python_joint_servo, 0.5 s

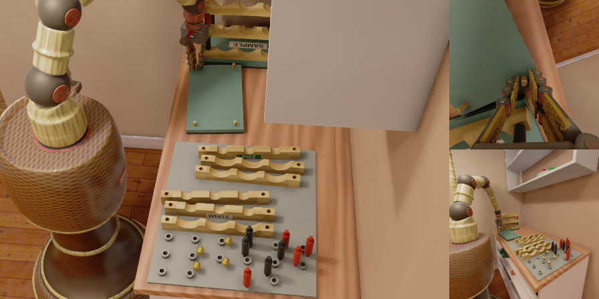R joints -61 26 38 79 0 37 -17, 326 533 46, 0 0 -100, -98 20 0, 19. Torso joints 234. Base. Camera 780 -1079 1484, -14 64 -76, 98 20 -1
arm.servo_j([-1.063, 0.451, 0.660, 1.371, 0.001, 0.650, -0.305])
arm.gripper.move(0.019)
torso.move(0.234)
base.move(0.000, 0.000, 0.000)

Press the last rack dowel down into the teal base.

arm.servo_j([-1.068, 0.414, 0.648, 1.389, 0.002, 0.681, -0.300])
